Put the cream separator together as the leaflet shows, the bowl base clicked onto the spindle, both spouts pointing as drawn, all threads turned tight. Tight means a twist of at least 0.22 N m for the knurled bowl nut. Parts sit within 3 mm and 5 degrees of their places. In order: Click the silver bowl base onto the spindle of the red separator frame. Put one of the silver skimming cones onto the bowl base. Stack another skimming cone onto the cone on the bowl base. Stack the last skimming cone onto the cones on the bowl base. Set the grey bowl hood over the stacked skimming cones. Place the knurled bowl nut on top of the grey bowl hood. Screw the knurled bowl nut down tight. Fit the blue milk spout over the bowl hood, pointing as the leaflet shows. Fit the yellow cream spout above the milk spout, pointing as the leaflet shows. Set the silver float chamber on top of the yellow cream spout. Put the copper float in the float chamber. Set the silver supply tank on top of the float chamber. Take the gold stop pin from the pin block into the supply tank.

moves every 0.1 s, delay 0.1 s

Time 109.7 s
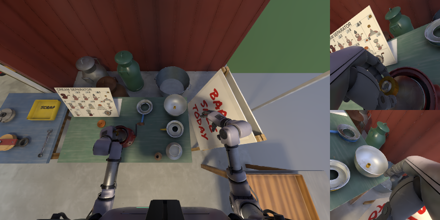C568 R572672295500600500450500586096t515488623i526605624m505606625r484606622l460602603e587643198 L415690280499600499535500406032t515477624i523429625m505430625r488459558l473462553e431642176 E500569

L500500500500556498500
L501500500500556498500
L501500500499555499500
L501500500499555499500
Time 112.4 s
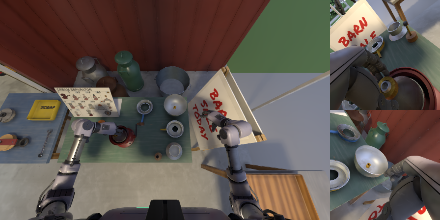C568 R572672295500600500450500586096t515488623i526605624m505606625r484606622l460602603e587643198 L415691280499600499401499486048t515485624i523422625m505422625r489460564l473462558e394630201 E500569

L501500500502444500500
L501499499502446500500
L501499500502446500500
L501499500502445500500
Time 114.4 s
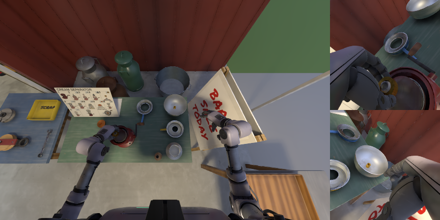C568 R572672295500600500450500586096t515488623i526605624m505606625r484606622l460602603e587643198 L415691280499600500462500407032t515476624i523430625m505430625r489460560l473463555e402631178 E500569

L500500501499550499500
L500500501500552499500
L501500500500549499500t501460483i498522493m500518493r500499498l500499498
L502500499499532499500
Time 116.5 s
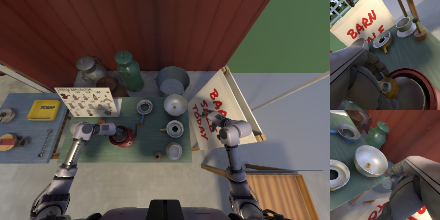C568 R572672295500600500450500586096t515488623i526605624m505606625r484606622l460602603e587643198 L416691280500600500402500482048t516485624i523422625m505422625r489460564l473463558e393630200 E500569

hold
R499500500 L500498500
R493498500 L500487500
R486498500 L499473500t500499500i500502500m500501500
R478507500 L498461500t500495500i500505500m500504500
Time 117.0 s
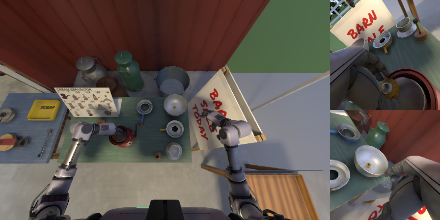C568 R571671295500600500450500586096t515488623i526605624m505606625r484606622l460602603e585644198 L416689280500600500402500482047t515484624i523422625m505422625r489460566l473463559e391628200 E500569

R473518500 L499458500t500492500i499508500m500508500
R470527500 L500473499t500489500i499510500m500510500
R469530500 L501490500t500490500i499511500m500511500
R469532500 Lt500490500i500505500m500510500
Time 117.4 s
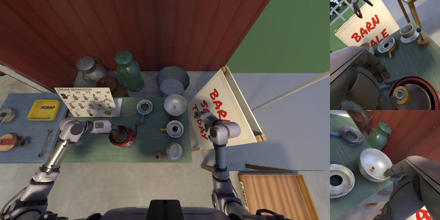C568 R561678295500600500450500586096t515488623i526605624m505606625r484606622l460602603e566648198 L415674280499600500402499483033t515477624i523430625m505429625r489460566l473463559e380617199 E500569

R470530500 Lt500498500i500505500m500504500
R481519500 L499500500t500498500m500503500
R493507500
Lt501490497i500505498m500505498r500500498l500499499
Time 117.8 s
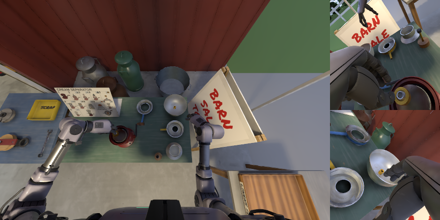C568 R550689295500600500450500586096t515488623i526605624m505606625r484606622l460602603e549648198 L415674280500600500402500482018t515470624i522437625m505437625r489460566l473463559e380617200 E500569

Lt500499500i500501500m500501500r500500501l500500501
Lt500497500i500502500m500501500r500500501l500500501
Lt500493498i500504499m500503499r500500499l500500499
Lt499501501i500499500m500499501r500500501l500499500
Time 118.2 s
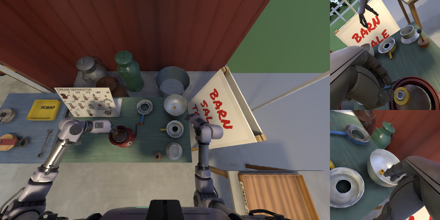C568 R550689295500600500450500586096t515488623i526605624m505606625r484606622l460602603e548648198 L416674280500600500402500482012t516466624i522440625m505440624r489460566l473463560e380617200 E500569

L499499500l500500501
Lr500500501l500500501
hold
hold
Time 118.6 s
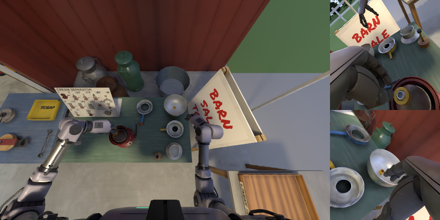C568 R550689295500600500450500586096t515488623i526605624m505606625r484606622l460602603e548648198 L415674280500600500402500482012t515467624i522439625m505439625r489460566l473462560e380616200 E500569

B501500500
B507497500
R500500500 B517492500
L501500502 B530486500
B541480501
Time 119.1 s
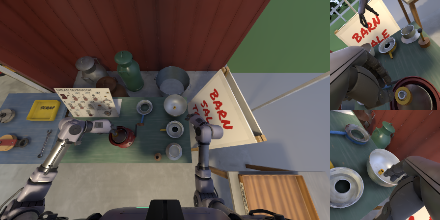C569 R549689295500600500450500586096t515488623i526605624m505606625r484606622l460602603e548648198 L415674280500600500402500482013t515467625i522439625m505439625r489460566l473462560e380616200 E500569

B551476501
B557473501
B560471501
B559471501
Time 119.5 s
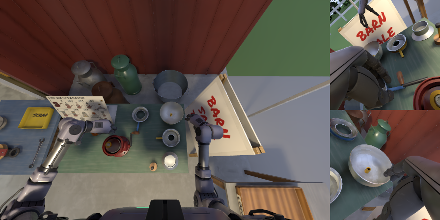C568 R550689295500600500450500586096t515488623i526605624m505606625r484606622l460602603e548648198 L415674280500600500402500482013t515467625i522439625m505439625r489460566l473462560e380616200 E500569

B555473501
B548477501
B539482501
B529486500
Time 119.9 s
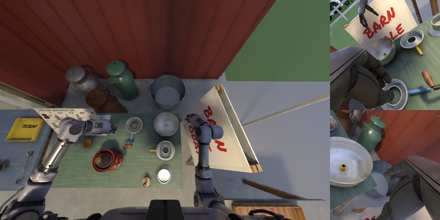C568 R550689296500600500450500586096t515488623i526605624m505606625r484606622l460602603e548648197 L415674280500600500402500482013t515467625i522439625m505439625r489460566l473462560e380617199 E500569

B516492500
hold
hold
hold
